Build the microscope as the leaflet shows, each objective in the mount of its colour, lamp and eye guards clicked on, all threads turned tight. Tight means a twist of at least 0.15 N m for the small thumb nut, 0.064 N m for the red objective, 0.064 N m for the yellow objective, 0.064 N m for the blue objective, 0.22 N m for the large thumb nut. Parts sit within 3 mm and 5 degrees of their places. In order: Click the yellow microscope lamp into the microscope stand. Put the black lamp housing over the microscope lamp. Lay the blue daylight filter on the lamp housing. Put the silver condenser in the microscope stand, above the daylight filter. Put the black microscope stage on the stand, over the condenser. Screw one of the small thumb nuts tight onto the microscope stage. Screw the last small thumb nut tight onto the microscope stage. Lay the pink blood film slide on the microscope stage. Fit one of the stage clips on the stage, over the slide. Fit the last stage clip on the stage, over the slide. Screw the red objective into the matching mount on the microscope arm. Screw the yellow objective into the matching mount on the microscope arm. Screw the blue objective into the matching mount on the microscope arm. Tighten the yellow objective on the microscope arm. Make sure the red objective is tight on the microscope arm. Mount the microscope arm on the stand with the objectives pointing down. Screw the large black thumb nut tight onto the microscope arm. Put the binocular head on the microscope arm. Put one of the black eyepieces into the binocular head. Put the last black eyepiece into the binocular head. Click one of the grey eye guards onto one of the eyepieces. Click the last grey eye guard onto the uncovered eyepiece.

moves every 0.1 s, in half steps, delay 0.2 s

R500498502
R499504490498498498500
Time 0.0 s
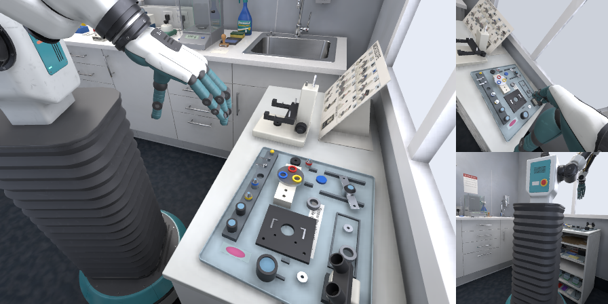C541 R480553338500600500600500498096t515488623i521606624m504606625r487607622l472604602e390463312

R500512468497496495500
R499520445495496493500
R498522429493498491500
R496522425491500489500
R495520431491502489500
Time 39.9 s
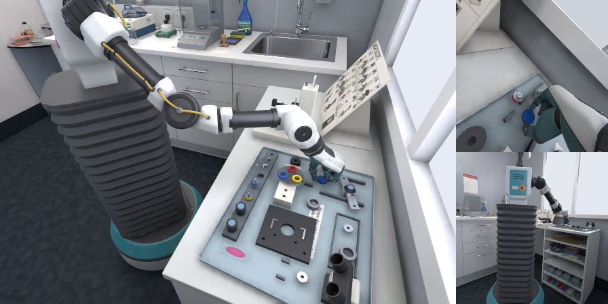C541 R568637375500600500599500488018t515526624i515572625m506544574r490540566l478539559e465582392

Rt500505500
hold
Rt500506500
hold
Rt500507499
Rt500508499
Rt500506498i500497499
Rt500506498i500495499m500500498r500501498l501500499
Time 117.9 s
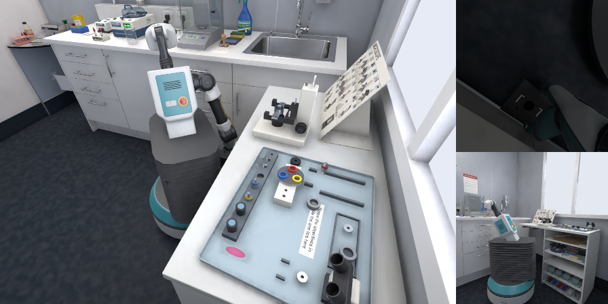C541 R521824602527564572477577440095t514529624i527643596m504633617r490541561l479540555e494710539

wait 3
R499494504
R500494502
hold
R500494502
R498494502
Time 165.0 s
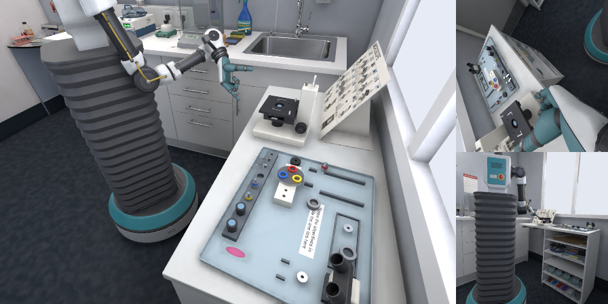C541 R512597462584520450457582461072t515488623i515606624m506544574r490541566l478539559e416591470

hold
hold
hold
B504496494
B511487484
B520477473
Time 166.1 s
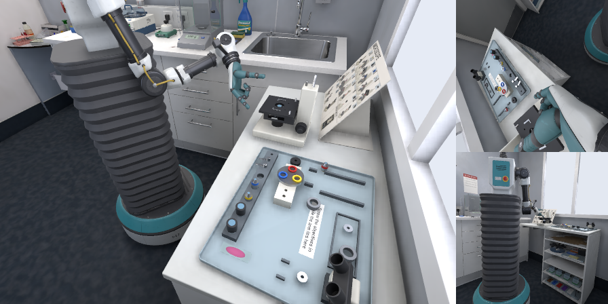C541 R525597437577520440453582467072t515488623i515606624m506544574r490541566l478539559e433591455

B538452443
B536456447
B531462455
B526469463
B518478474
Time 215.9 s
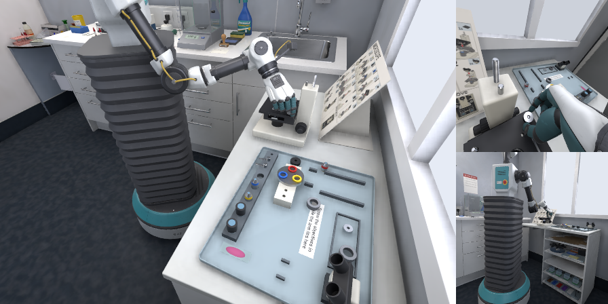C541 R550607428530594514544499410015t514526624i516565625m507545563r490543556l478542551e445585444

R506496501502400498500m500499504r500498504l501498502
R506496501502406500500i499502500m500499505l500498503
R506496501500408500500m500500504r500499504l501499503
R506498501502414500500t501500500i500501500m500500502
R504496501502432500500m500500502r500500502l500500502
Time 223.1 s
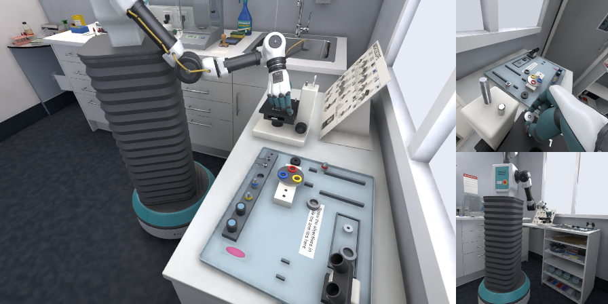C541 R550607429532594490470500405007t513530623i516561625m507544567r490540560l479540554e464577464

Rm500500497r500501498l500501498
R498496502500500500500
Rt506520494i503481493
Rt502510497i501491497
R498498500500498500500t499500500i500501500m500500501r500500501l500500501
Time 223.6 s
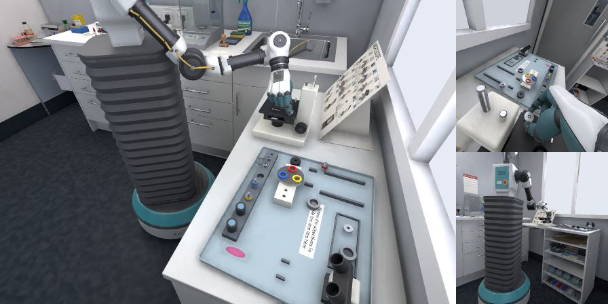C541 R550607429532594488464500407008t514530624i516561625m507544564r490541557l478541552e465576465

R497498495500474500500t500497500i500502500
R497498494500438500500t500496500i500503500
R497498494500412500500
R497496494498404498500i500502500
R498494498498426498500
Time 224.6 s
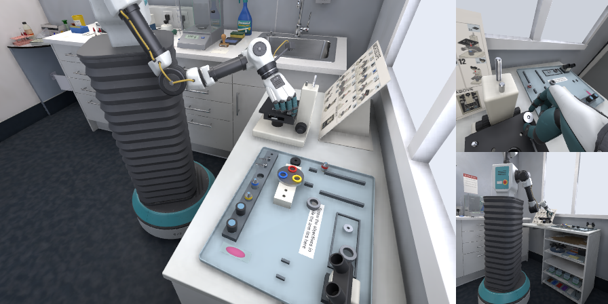C541 R550607428532594511532500405015t513526624i516566625m507544566r491541559l478540553e449585451

Rm499500507r500499504
Rt501504500i499496500r500500505l500499504
R498496502
R497496504t501503501m500500501
R497496504500502500500t501498500i501495500
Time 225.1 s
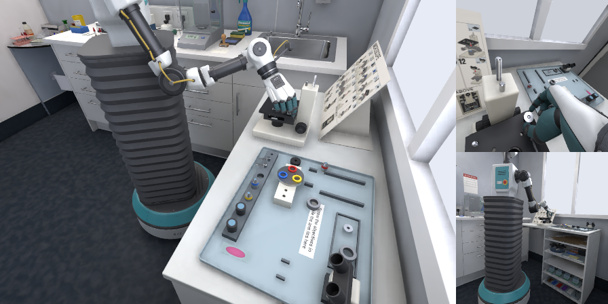C541 R550607428532594511532500405012t515527624i515564625m506543574r491540565l479539559e448585451

R497496504500510500500
R499496504500524500500t500501500i500499500
R499496506498534500500t501511498i501492497m500500499r499500499l500500499
R497496506498538500500t501519495i502484494m500500497r499500497l500500497
R497496506500540500500t502523492i503479491l501500497
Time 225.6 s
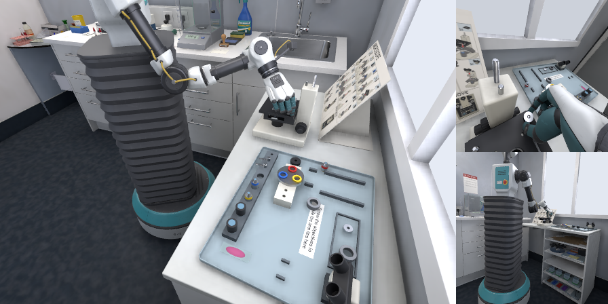C541 R550607428534594506518500402010t515528624i516561625m506543574r490541565l479539559e451584455

R497496504500540500500t503521493i504479491m500500497r500500497
R495496503500540500500t505521493i504478491m500500497r500500497l501501498
R495496503500540500500i504479492m500500497l501501498
R497496504500540500500m500500497r500500497l500500498
R497496504500540502500m500500497r500501497l500500498
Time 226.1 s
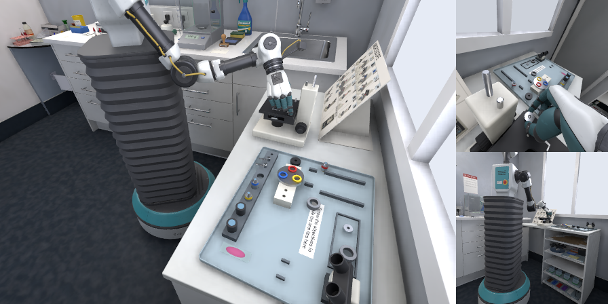C541 R550607429534594494483500401007t512530624i516561625m506544569r490540561l479540555e459580462

R497496504500530502500
Rt508521493i501479491m500500497r500501498l500501498
R496496501500504500500
hold
Rt506522493m500501498r500501499l500501499
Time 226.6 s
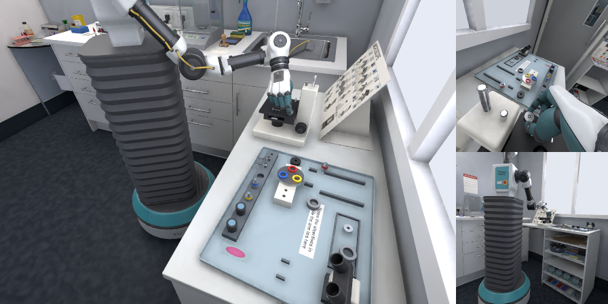C541 R550607429531594488464500407007t514530624i515560625m506544565r490541557l478541552e465577465

Rt503516496i502486495
Rt501505499i501496499m500500501
Rt499499500i500501500m500499501r500499501l500499501
Rt500497500i500503500
R498492502t499495500i499506500m500500501
R498472500t500495500i499507500m500500502r500499504l501498502
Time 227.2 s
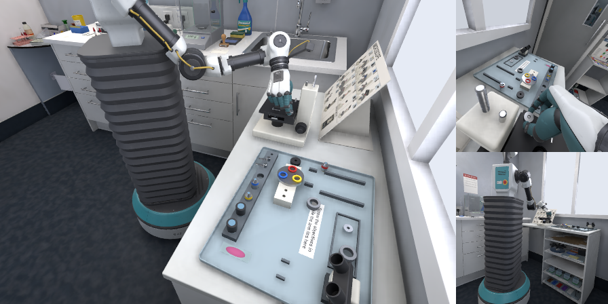C541 R550607429531594488464500407011t515527624i516562625m506544565r490541557l478541552e465577465

R495454495498498500500t500498500m500500507l501498503
R479458475498490500500r500499504l501499505
R460478450496480499500
R440498419494470499500m500500502r500500502
R427508399492464499500m500500502r500500502l500500502
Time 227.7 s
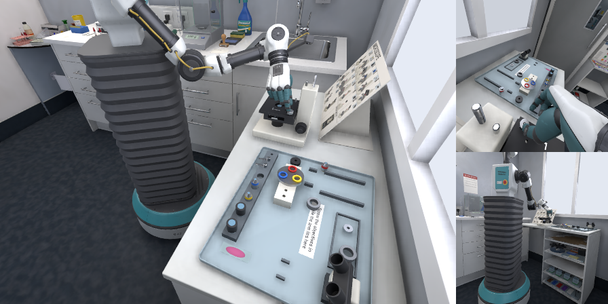C541 R546601424532594488470499405018t515524624i515570625m506544571r490540562l479539557e461579460

R422512393490462499500m500500502r500500502
R425510399490462501500m500500502r500500502l500500502
R437508415492466501500r500500502
R449506432494472499500
R462504452494480499500
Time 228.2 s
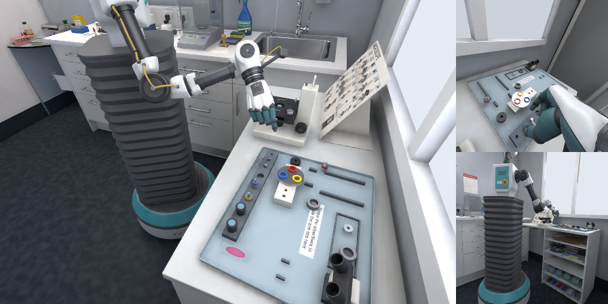C541 R528604398535593493502491400018t515524624i515570625m507543574r490540565l478539560e433582426

R476502468496488499500
R490500486498494500500
hold
hold
hold
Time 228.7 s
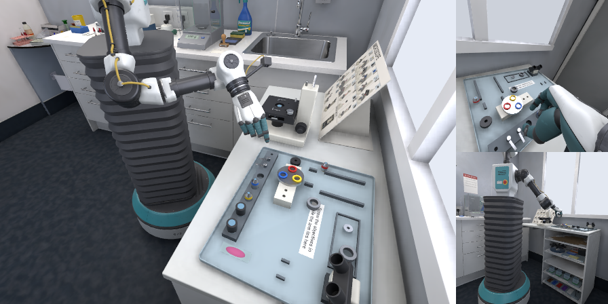C541 R523605391537593494513489401018t515524624i515570625m507543574r490540566l478539560e422574411

hold
hold
R502496502
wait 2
R500498502
B499499502
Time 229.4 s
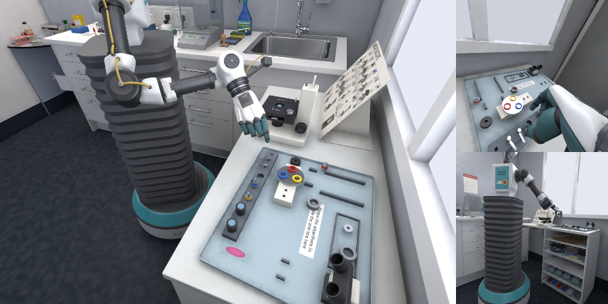C541 R523605391537593494512489401018t515524624i515570625m507543574r490540566l478539560e422574412

B497494509
B494488518
B492483527
B490478535
B487473542
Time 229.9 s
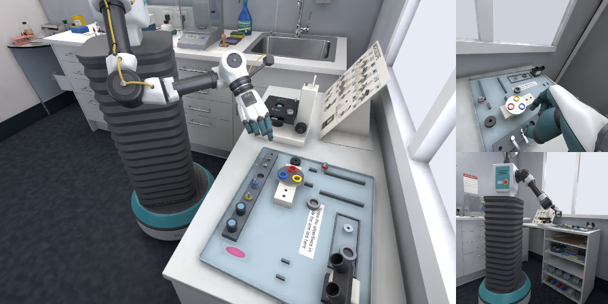C541 R527605392537593495517488402018t515524624i515570625m507543574r490540566l478539560e425574408

B486469548
B485465553
B484464555
B483463556
B484463557
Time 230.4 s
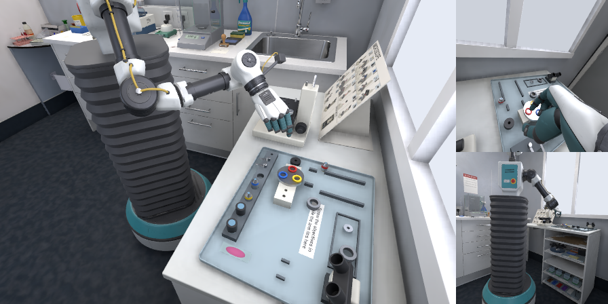C541 R542605398537593502535489407018t515524624i515570625m507543574r490540566l478539560e439574395

B484464556
B485466553
B486468550
B487472543
B489477535
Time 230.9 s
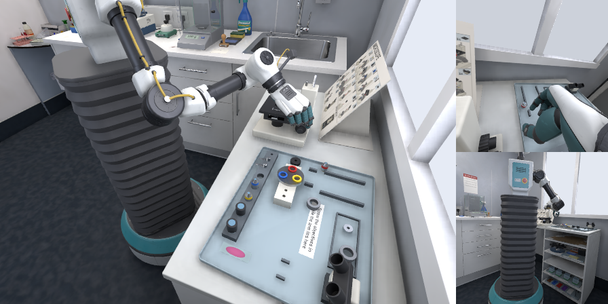C541 R557605408536593510553489416018t515524624i515570625m507543574r490540566l478539560e457574385

B491481529
B494487521
B497493511
hold
hold
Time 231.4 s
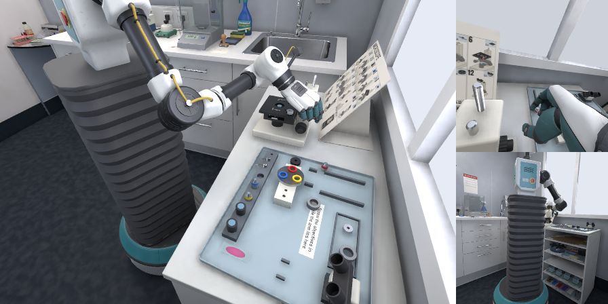C541 R564605413535593513561489421018t515524624i515570625m507543574r490540566l478539560e466575381

hold
hold
hold
hold
hold
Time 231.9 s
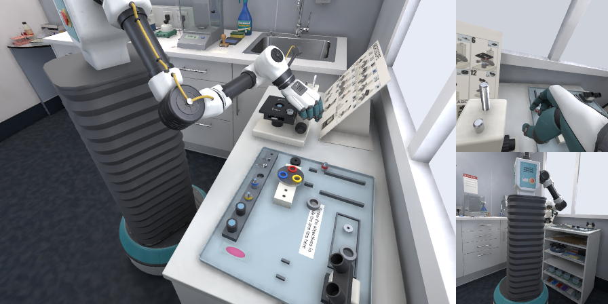C541 R564605414535593513561489421018t515524624i515570625m507543574r490540566l478539560e466574381

hold
hold
R501504492495494503500
R503514480493488509500
R507526461486478516500
R509536447481470520500
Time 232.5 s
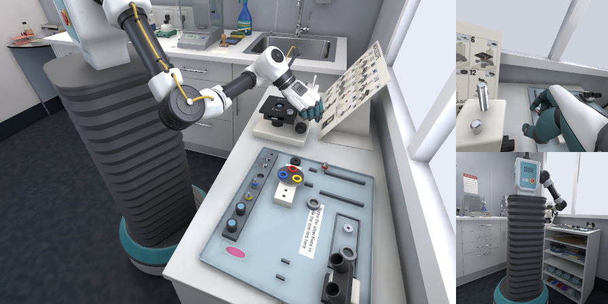C541 R564606412533594512563488423018t515524624i515570625m507543574r490540566l478539560e467573378

R510546427476462525500
R510550413474456527500
R510552398472452528500
R509550390474452527500
R510544382475454523500
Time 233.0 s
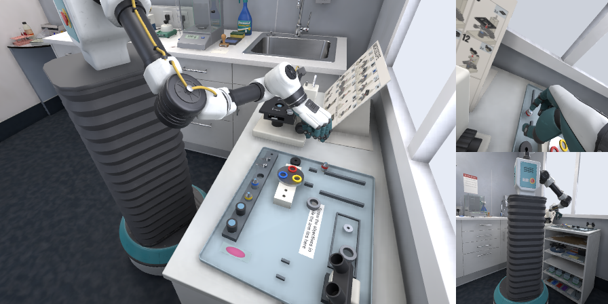C541 R566618394511599501585491448018t515524624i515570625m507543574r490540566l478539560e470558365

R508538378476456517500
R507530376474458513500
R505524374475460509500
R506514380475462505500
R506508384474466500500
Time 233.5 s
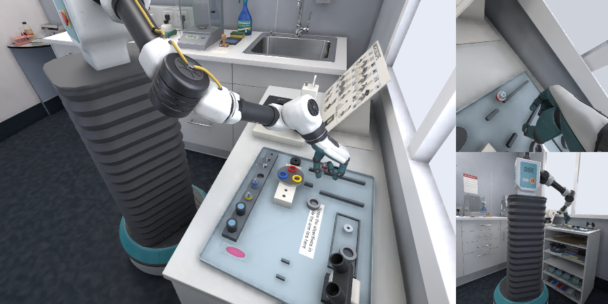C541 R568629362497598479599500486018t515524624i515570625m507543574r490540566l478539560e472549359

R504500400476472497500
R501498419480478497500
R501494446484484498500
R501494466490490497500
R498494484494496497500
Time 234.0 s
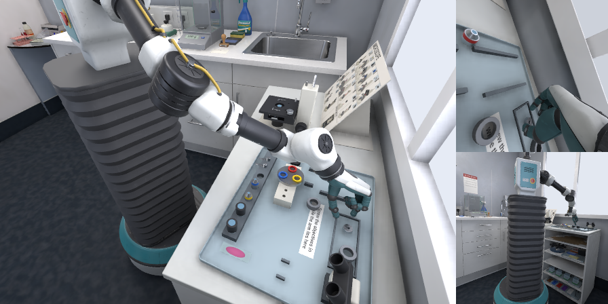C541 R570631335504592461599500512018t515524624i515570625m507543574r490540566l478539560e472550360

hold
hold
hold
hold
R495494505
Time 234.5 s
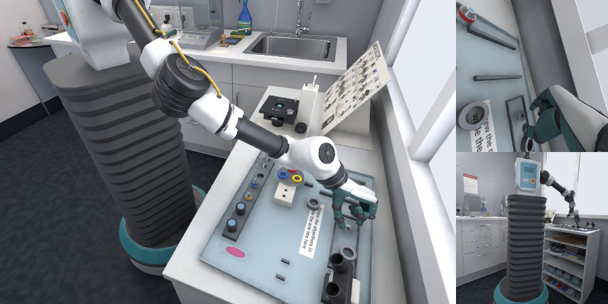C541 R571631332507591458599499515018t515524624i515570625m507543574r490540566l478539560e472550361

R493492507
hold
hold
hold
R497508504
R498522502500500502500
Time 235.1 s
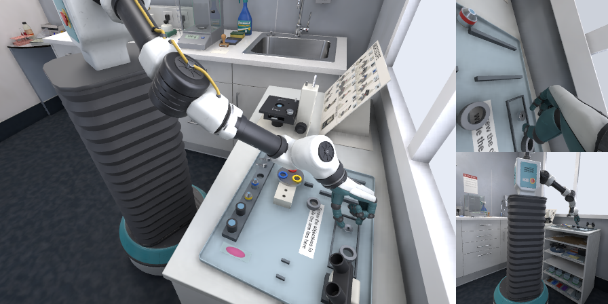C541 R570630332507591458599499515018t515524624i515570625m507543574r490540566l478539560e472549360

R495526503
R497518506
R495510505
hold
hold
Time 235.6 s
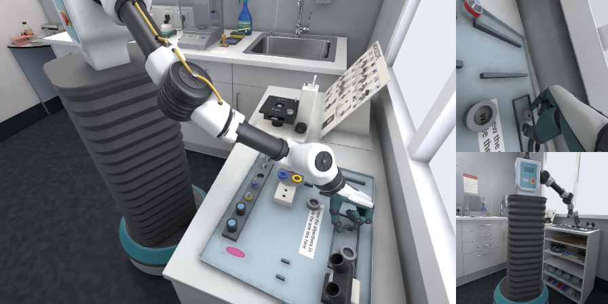C541 R570636332506591458599500515018t515524624i515570625m507543574r490540566l478539560e473556365

hold
Rt500505500i500495500
hold
Rt500505500i500495500
Rt500504500i501495500
Rt500504500i501495500
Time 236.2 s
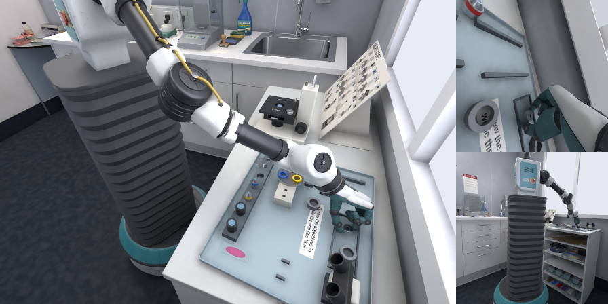C541 R570636332506591458599500515011t515529624i515566625m507543574r490540566l478539560e473556366

Rt500501500i500498500
Rt501507498i501493498m500500499r500501499l500500499
Rt502514495i502487495m500500497r500500497l501500497
Rt502517494i502484494
Ri502485495m500500497r500500497l501501497
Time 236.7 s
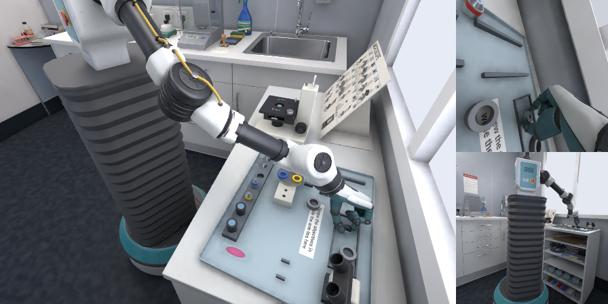C541 R570636332506591458599500515008t515530624i516562625m507543573r490540565l479539559e473556366

R497490504t502517495i503484495m500500497r500500497l501501497
R495484503m500500497r500500497
R495474503m500500497r500500497l500500498
R495464503
R497462504m500500497r500501497l500500498
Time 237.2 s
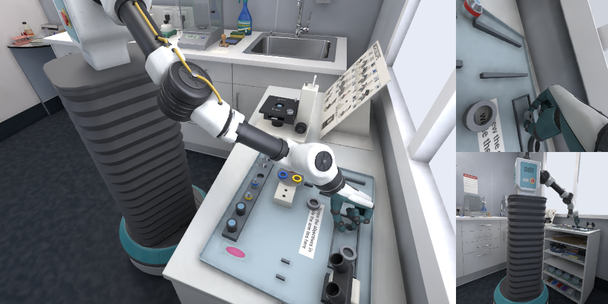C541 R570634332506591458599500515007t515531624i516562625m507543568r491540560l479540554e473554364

R495468503
R495478505m500500497l500501498
hold
Rt503517495m500501498r499501499
R497494504
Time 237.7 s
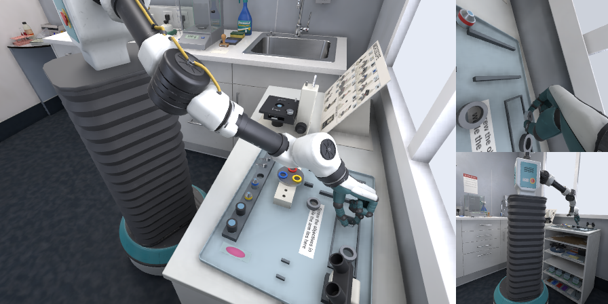C541 R570629332506591458599500515007t515531624i516562625m507544564r491541557l479541552e472547359

Rm500501499r499501499l500501499
hold
hold
R497490508498504500500
R499486510498508500500
R500482512498510500500
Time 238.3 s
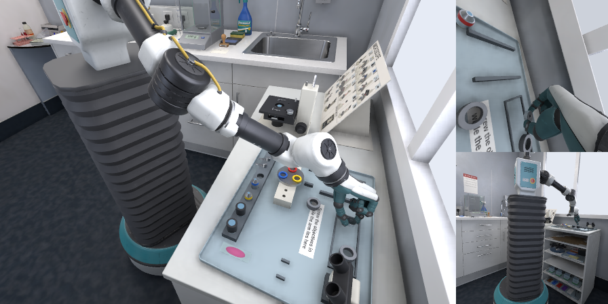C541 R570629332506591458599500514008t515531624i516562625m507545563r490542556l478542551e472547359

R498482512498512500500
R498482512498512500500
R500484512500510500500
R501484510500510500500
R500484512500512502500t504516495r500501500
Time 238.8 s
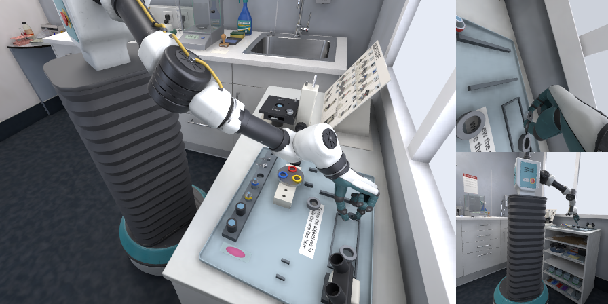C541 R571626334502590457600500505008t515531624i516562625m507545563r490542556l478542551e473546359

R500484512498512502500
R500484512498510500500
R499484510498510500500
R499484510500510500500
R501484510500512500500
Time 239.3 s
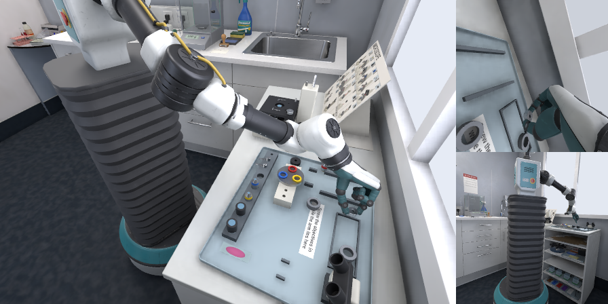C541 R572623336498590456600501496008t517531624i516562625m507545563r490543556l478542551e474545359

R501484510498512500500
R501484510498510502500
R500484512500510502500
R500484512500510500500
R501484510498512500500
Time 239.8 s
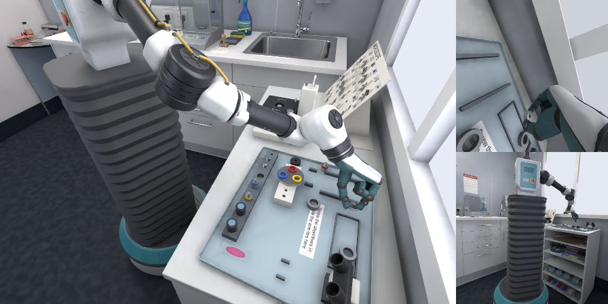C541 R572620338493590456599501486008t517531624i516562625m507545563r490543556l478542551e476546361

R501484508498512500500
R501486510498510500500
R501486510498510500500
R501484510500510500500
R501484510500510502500
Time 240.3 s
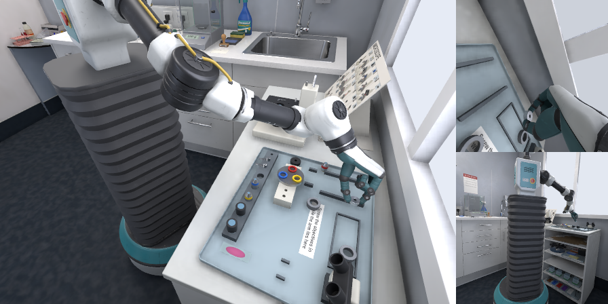C541 R573618340489589456597501477008t517531624i516562625m507545563r490543556l478542551e477548363

R501484510498510502500
R499486510498512500500
R499484510498512500500
R501484510498510500500
R503484510500510500500
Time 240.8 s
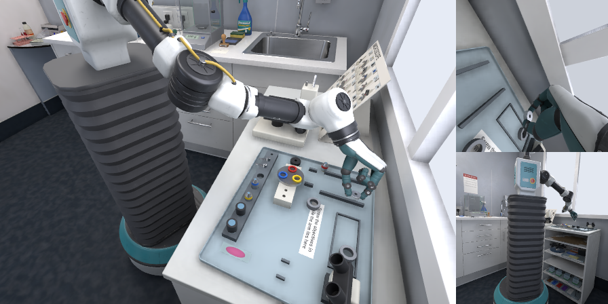C541 R574615342484589457595501467008t517531624i516562625m507545563r490543556l478542551e479551366

R501486510500510500500
R501484510498512500500t501517495
R501484510498512500500
R501484508498510500500
R499486508500510502500
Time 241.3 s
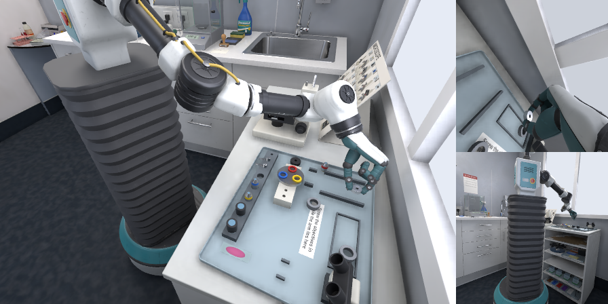C541 R574612344480588458591501458008t517531624i516562625m507545563r490543556l478542551e482553370

R499486510500510502500
R501484510498512500500
R501484510498512500500
R501486510498510500500
R501486508498510500500
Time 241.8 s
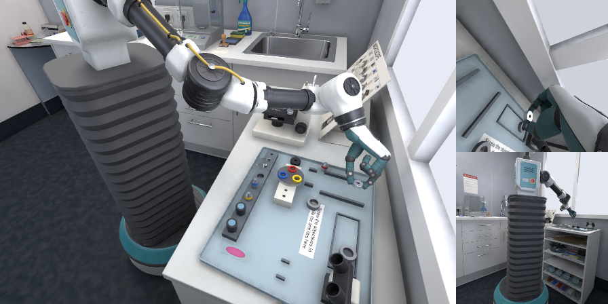C541 R575609346475588459586501450008t516531624i516562625m507545563r490543556l478542551e485555376

hold
R497492504
hold
hold
hold
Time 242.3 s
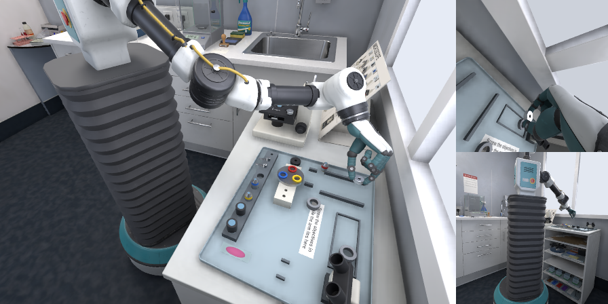C541 R576608348473588460584501445008t516531624i516562625m507545563r490543556l478542551e486556378

hold
hold
R498496500
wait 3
R481492518
R465488536
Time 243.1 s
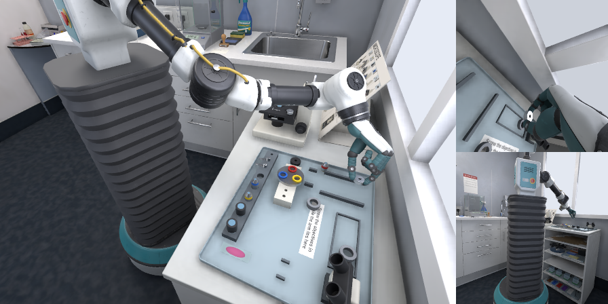C541 R576608347473588460584501445008t516531624i516562625m507545563r490543556l478542551e487556378

R446484559
R431482579
R420480596
R417480608
R422480617
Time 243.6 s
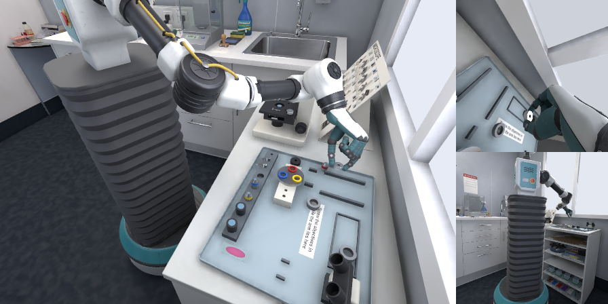C541 R562605363474588460584500446008t516531624i516562625m507545563r490543556l478542551e479551366

R427482621502500502500
R437484623502488502500
R446486618502472502500
R457488605502456502500
R468490590502444502500
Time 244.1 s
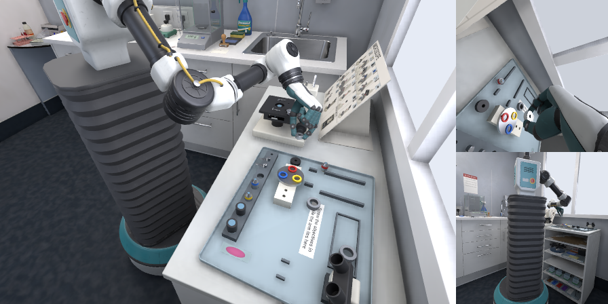C541 R545601392477588458588500453008t516531624i516562625m507545563r490543556l478542551e471566374

R478492574502440502500
R485494567502438502500
R489496563502438502500
R491496563504436503500
R494496562504436501500t503517495i501484495
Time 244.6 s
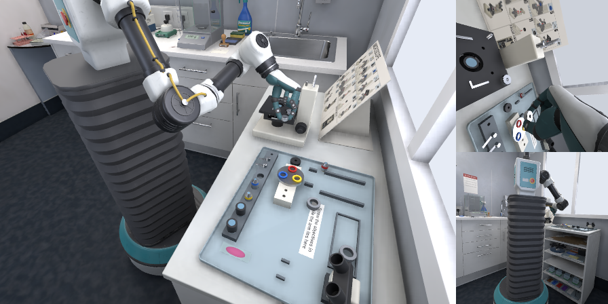C541 R541600411500588453600502504008t516531624i516562625m507545563r490543556l478542551e463573376

R498494560504436501500
R502496559502436500500
R506496557502436502500
R511498554502438502500
R517496555504438503500
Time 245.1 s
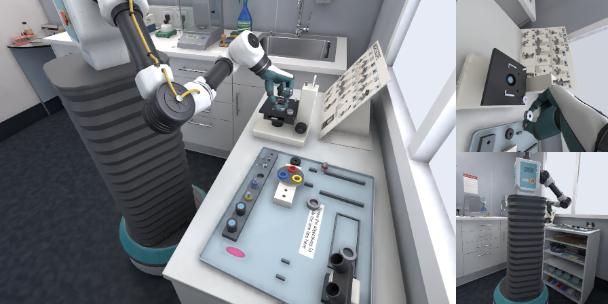C541 R541599426524589461582503557007t517532624i515563626m507545563r490543556l478542551e463565367

R521498553504436503500
R524498550504436503500
R526498544504438503500t501516495i503483494
R531498542502440502500
R533498539502446500500
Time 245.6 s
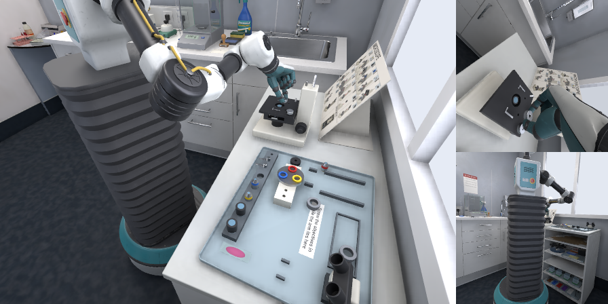C541 R547599439539590481539503592007t517532624i515563626m507545563r490543556l478542551e473551361

R534498535504448501500
R534496531502450500500
R534496529502452500500
R529496526502458502500
R523498521502466502500t500516494
